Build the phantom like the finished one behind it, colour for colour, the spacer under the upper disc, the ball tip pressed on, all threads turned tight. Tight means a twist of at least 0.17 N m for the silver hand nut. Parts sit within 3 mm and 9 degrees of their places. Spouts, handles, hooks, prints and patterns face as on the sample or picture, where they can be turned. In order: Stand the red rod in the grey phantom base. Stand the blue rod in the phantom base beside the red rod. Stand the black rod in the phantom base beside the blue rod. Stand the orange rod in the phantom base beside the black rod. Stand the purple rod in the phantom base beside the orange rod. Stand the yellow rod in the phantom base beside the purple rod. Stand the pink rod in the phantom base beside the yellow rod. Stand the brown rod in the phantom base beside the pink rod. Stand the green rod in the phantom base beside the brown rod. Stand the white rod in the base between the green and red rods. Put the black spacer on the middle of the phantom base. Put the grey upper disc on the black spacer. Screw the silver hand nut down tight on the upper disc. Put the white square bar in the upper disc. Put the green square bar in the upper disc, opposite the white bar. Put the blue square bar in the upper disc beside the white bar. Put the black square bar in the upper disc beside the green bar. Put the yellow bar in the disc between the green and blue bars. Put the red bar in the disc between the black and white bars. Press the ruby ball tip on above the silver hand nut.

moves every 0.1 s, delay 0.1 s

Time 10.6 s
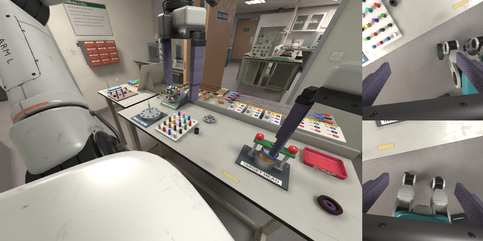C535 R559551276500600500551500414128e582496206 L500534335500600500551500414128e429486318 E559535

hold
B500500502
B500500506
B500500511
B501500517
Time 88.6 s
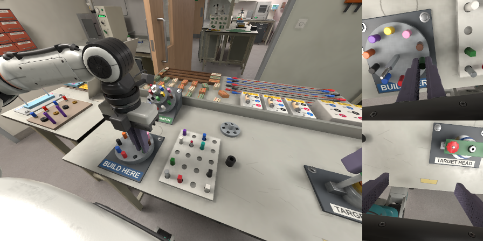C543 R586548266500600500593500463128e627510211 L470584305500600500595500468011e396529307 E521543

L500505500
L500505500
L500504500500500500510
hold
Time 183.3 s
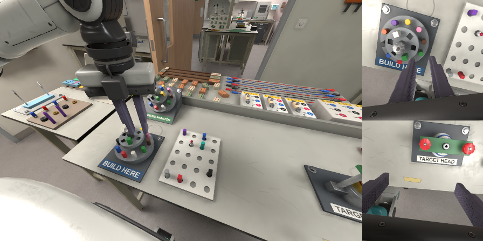C543 R600548261500600500593500463128e629515201 L474565307500600500600500506026e399517307 E521543

L547516516500511499500
L547516516500511499500e541500517
L547516516501511499500e542500514
L547516516501511499500e542503512
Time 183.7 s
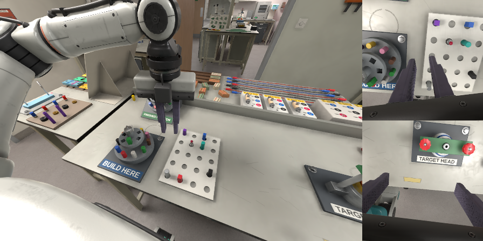C543 R601547261500600500593500463128e629514201 L495571314499600499599501489026e419516317 E521543

L546516516501512499500
L546517517501512499500
L543517516501510499500
L533515512500506499500
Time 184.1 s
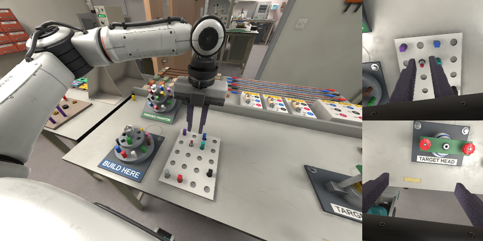C543 R600547261500600500593500463128e629514201 L515578321499600500596501471026e439518321 E521543

L521513508
L510508505
L503503502501500499500
hold
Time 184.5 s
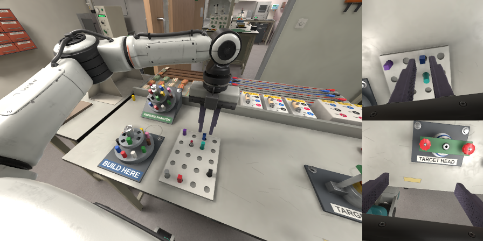C543 R600547261500600500593500463128e629514201 L523583323500600499595500468026e448522322 E521543

hold
L500508501
L500515501500501500500
L499516501
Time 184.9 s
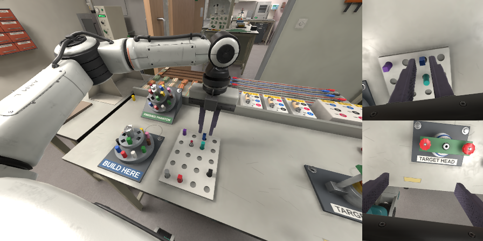C543 R600547261500600500593500463128e629515201 L523585324500600500595500467026e448522322 E521543

L499513500500501500500
L500507500
hold
hold
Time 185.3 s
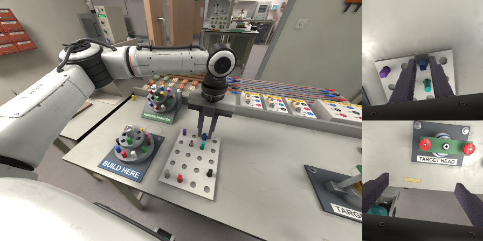C543 R600547261500600500593500463128e629515201 L523590324500600500594500466026e448525322 E521543

L500500500500500500474
hold
hold
hold
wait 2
